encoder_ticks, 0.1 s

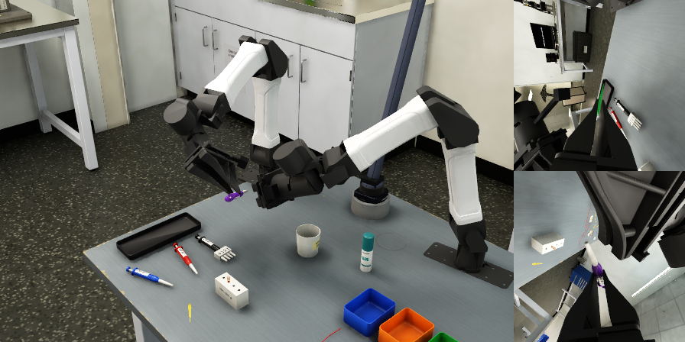R joints 6 -3 116 12 35 19, 404 -114 1062, 37 87 -33, -50 49 71, 12. L joints 48 14 110 -2 56 63, 281 -137 1013, 6 -89 -45, 10 45 -89, 6. Camera 1185 632 1713, -66 -57 -49, -65 76 -2
2118,2016,3366,2187,2442,2263,12,2596,2206,3302,2028,2689,2766,6

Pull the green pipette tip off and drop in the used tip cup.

2116,2015,3356,2181,2448,2261,2,2606,2208,3313,2036,2677,2766,0
